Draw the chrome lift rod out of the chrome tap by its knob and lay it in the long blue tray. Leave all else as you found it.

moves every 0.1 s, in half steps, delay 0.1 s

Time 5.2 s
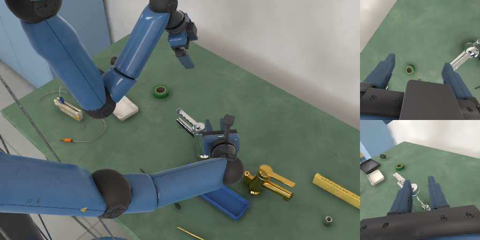C547 R519718452491531595600500509032e459670361 L503693503531591526488531406094e438692450

R501552498e507534504 L500550500e494544495
R500548500e506534502 L500548500e495542496
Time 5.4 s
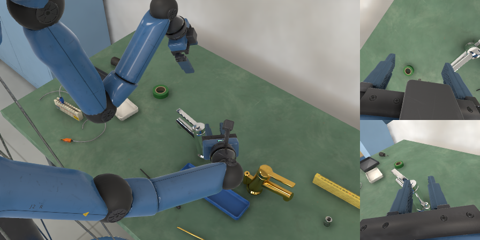C547 R519723452491531595600500509032e459674362 L503698503531591526488531406094e438697450

R499540502e500540500 L500540500e500540500
R500538500e500540500 L498538499e500540500
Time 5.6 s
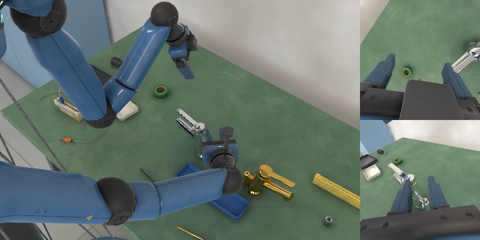C547 R519729452491531595600500509032e460678362 L503704503531591526488531406094e437701450

R500540500e500540500 L498538499e500540500
R500538500e500542500 L500538500e500540500
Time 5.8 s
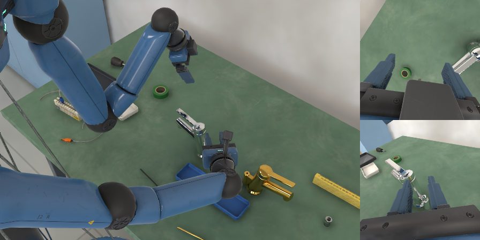C547 R519733452491531595600500509032e460682362 L503708503531591526488531406094e437706450

R500538500e500542500 L500538500e500540500
R500538500e498542499 L499538502e502540501
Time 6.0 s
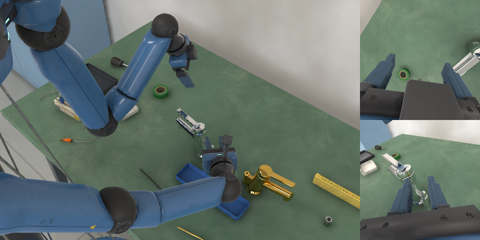C547 R519738452491531595600500509032e460687362 L503713503531591526488531406094e437710450

R500538500e500542500 L499538502e500540500
R500536500e498542499 L500536500e502540501
